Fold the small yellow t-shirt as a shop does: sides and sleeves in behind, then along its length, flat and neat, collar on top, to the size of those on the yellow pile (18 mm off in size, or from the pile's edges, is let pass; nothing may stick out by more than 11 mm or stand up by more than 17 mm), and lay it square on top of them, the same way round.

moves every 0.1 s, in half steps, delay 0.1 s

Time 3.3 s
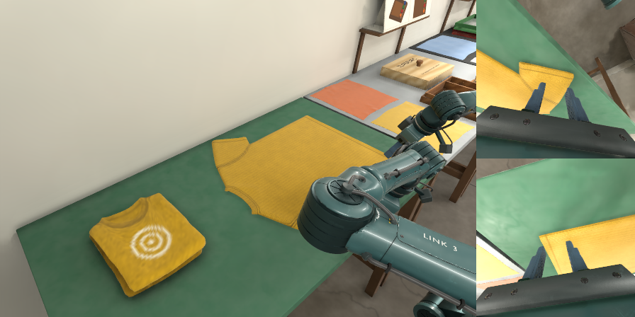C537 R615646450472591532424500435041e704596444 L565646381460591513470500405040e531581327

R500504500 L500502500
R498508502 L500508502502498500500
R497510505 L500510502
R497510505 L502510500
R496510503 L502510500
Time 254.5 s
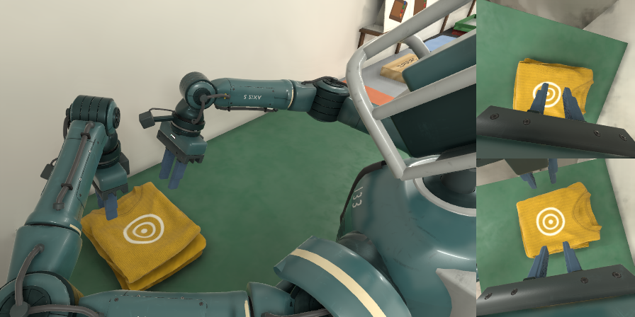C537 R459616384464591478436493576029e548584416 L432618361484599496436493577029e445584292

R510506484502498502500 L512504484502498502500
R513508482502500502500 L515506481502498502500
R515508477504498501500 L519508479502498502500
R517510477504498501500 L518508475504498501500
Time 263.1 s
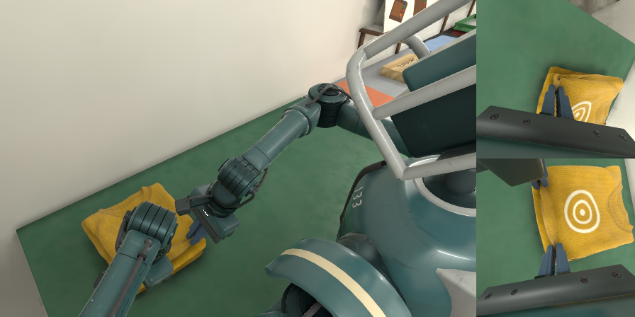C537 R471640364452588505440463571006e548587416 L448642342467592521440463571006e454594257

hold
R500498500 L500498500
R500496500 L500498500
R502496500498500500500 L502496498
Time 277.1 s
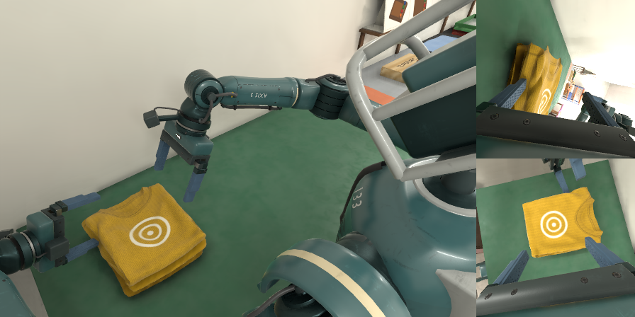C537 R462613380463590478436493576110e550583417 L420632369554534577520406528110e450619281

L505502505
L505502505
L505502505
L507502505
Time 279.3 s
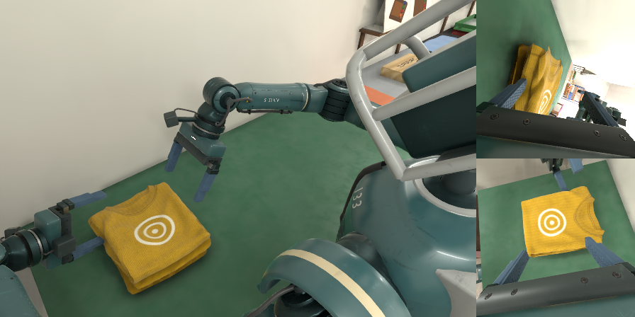C537 R467619386456585469437495577110e560593429 L422632371554534577520406528110e450620281

R516528522489498510500
R516532522487498510500
R514536522487500510500
R510538523487500510500
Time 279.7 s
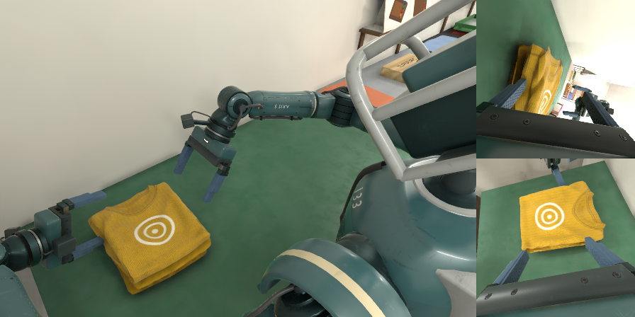C537 R470626391451578462436497577110e568602434 L422632371554534577520406528110e450620281

R507540521489500510500
R503544518489500510500
R500544514491500509500
R496544511491500507500
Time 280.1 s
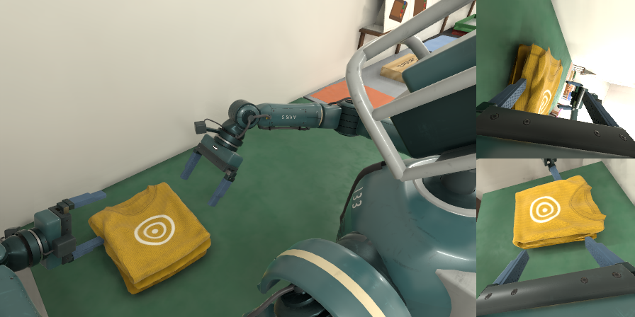C537 R472635395445571456437498577110e574611436 L422632371554534577520406528110e450620281

R493542509491502507500
R491538505491502507500
R492534503493500507500
R490530500493500507500
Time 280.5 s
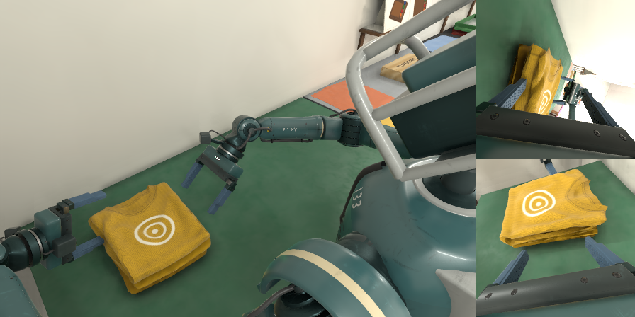C537 R470644397441565453437500578110e576618434 L422632371554535577520406528110e450620281

R490524498495500507500
R491520495497500505500
R491516495
R493514495
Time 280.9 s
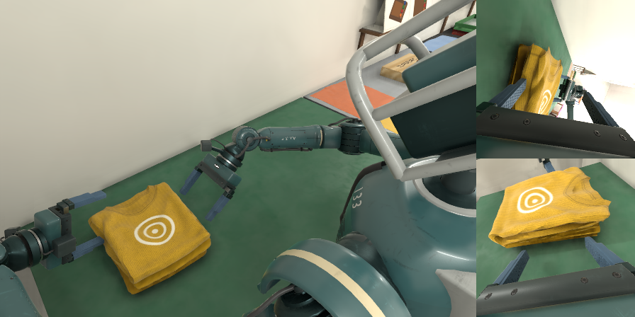C537 R468648396438561450437500578110e576622433 L422632371554534577520406528110e450620281

R495510497
R495508497
R495506497
hold
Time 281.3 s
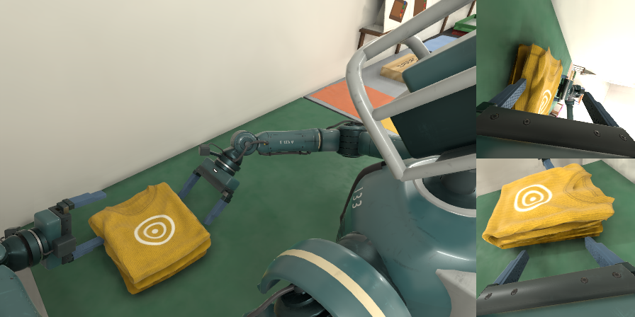C537 R467651395439561450437500578110e575623432 L422632371554534577520406528110e450620281

hold
R498500500
hold
hold
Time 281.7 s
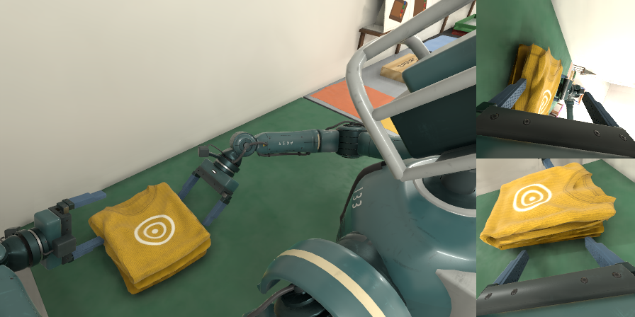C537 R467651395438561450437500578110e574623432 L422632371554534577520406528110e450620281

hold
hold
hold
hold
L500502502
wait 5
R498502498
R497502496
R497502496
R495502497
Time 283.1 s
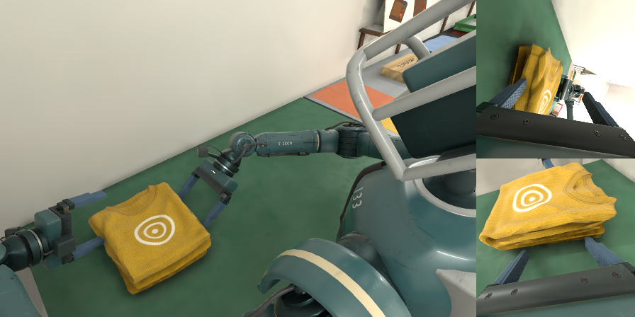C537 R466651395438561451437500578110e574623431 L422633371554535577520406528110e450620281

R493502495500500498500
R493502491
R492504489 L502502502
R492504489
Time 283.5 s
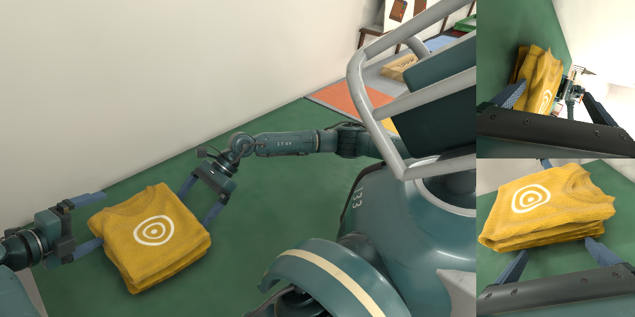C537 R465651395438562452438500579110e573623431 L422633371554535577521406529110e450620281

R492504487 L503500504
R490504485
R488504486
R487504484 L507502507
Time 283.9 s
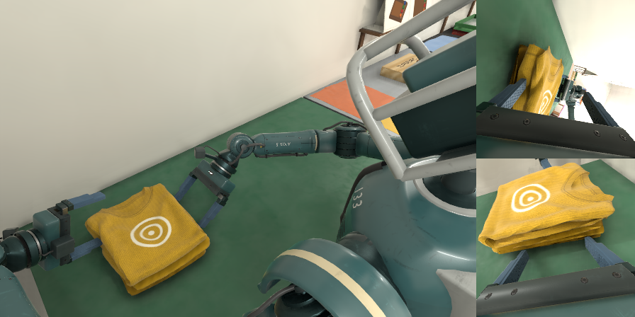C537 R464651394438562452439500579110e572623430 L421633370553536577521407529110e450620281

R489504483
R489504483 L509500509
R489504483
R489504483
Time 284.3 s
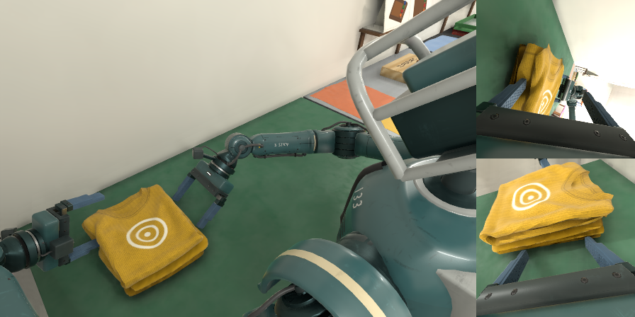C537 R463651394438562452439500579110e571622430 L421633370552537577522407530110e450619281

R489504483
hold
hold
L512502512
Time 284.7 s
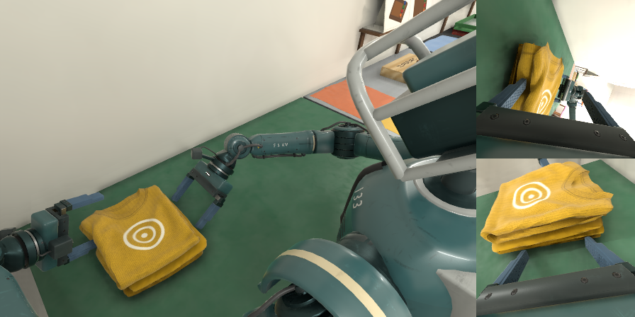C537 R463651394438562452439500579110e571622430 L421633370552538577523407530110e450619281

hold
hold
hold
L512500512
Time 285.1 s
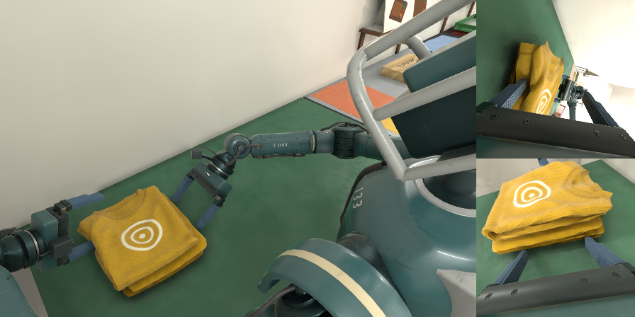C537 R463651394438562452439500579110e571622430 L421633370552538576523407530110e450619281

hold
hold
hold
hold
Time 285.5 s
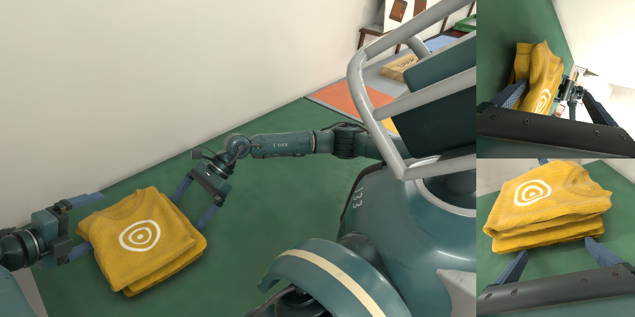C537 R463651394438562452439500579110e571622430 L421632370552538576523407530110e450619281

hold
hold
hold
L512502510
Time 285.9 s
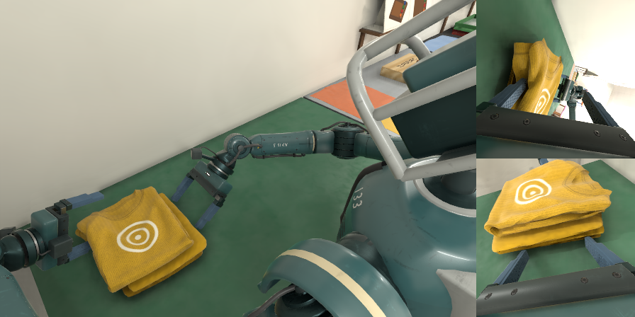C537 R463651394438562452439500579110e571622430 L421632370552538577523407530110e450619281

hold
hold
hold
L512502510
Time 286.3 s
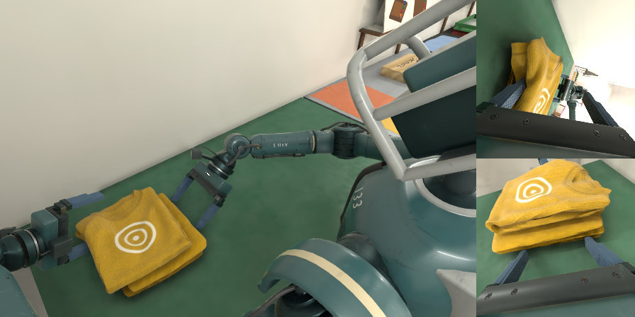C537 R463651394438562452439500579110e571622430 L421632370552537577522407530110e450619281

hold
hold
hold
L512502510
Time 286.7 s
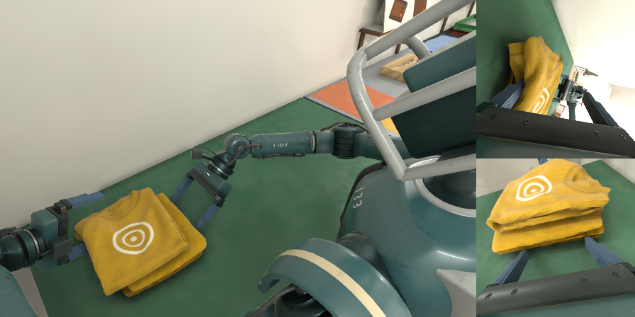C537 R463651394438562452439500579110e571622430 L421632370552538577522407530110e450619281

hold
hold
hold
hold
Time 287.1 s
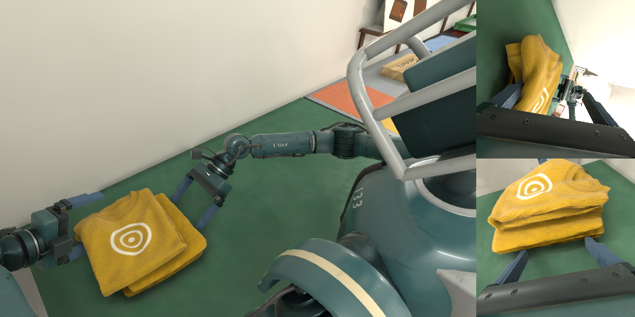C537 R463651394438562452439500579110e571622430 L421632370552537577522407530110e450619281

hold
hold
hold
hold
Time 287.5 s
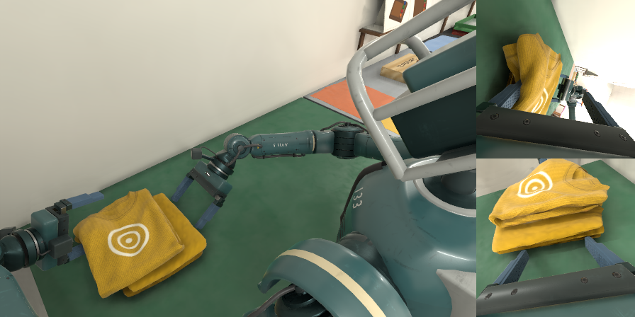C537 R463651394438562452439500579110e571622430 L421632370552537577522407530110e450619281

hold
hold
hold
L512500510
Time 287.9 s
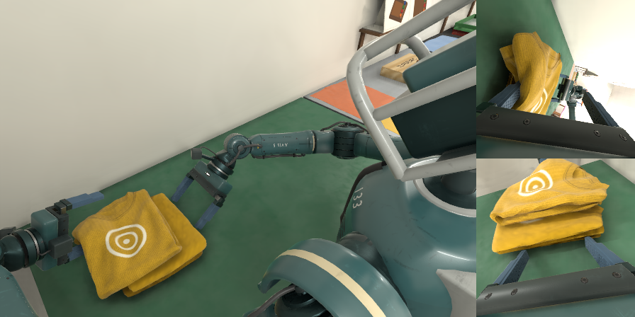C537 R463651394438562452439500579110e571622430 L421632370552537577522407530110e450619281

hold
L510502511
hold
L510502511
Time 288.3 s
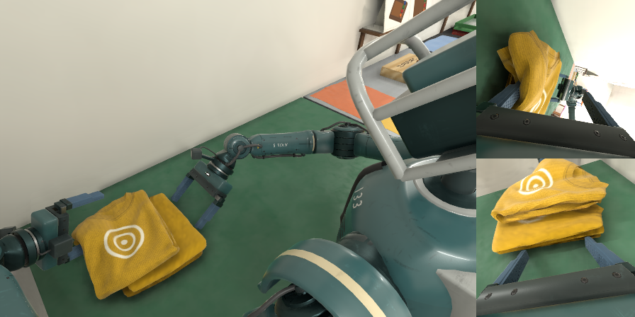C537 R463651393438562452439500579110e571622430 L421632370552537577522407530110e450619281

L512502510
hold
R496504486 L509502509
R496504488 L505502505
